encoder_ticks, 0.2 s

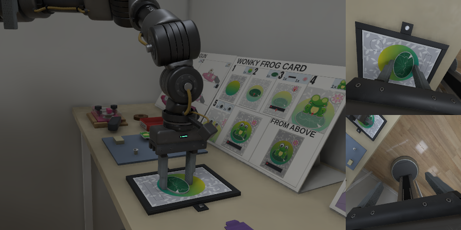R joints 131 10 -86 129 -69 37 -141, 314 -47 328, 0 0 -100, 0 -100 0, 110. L joints 93 5 -119 68 -64 13 99, 599 106 19, 0 0 -100, -83 -55 0, 49. Torso joints 709. Base. Camera 671 -461 306, -14 96 -24, 99 16 4
3541,2157,1073,3520,1262,2474,439,110,3101,2105,695,2825,1320,2192,3174,49,709,0,0,2048

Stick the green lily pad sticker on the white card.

3541,2157,1073,3520,1262,2474,439,110,3101,2106,696,2825,1320,2192,3175,64,709,0,0,2048
